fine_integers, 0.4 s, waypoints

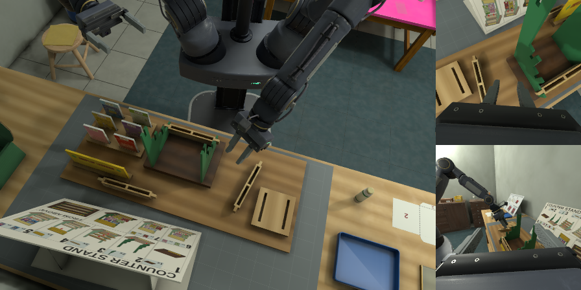R 301 -339 311, 62 78 -7, 79 -61 10, 110. L 527 -24 113, 34 -39 -86, -75 -66 1, 36. Base. Camera 914 -93 874, -48 2 -88, -4 100 5
30057,-33868,31052,-17308,-9460,-16926,11000,52694,-2367,11278,25754,-11676,7108,3639,0,0,0

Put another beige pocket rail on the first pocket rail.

30065,-33863,31052,-17303,-9474,-16935,11000,59182,2334,6667,28311,-6792,7906,3639,-10,-7,5
